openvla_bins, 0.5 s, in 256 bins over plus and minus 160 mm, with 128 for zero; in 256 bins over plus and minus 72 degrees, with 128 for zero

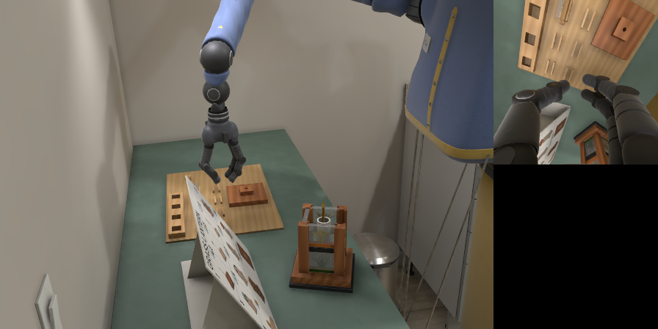R -71 33 1583, 6 91 41, 91 -22 36, 21, tips 0 -22 177, 15 21 178, -15 21 178. Base. Camera 850, -6 -91 -41

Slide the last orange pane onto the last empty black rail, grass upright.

66 127 216 129 153 139 35 128 128 128 128 128 128 128 128 128 128 128 128
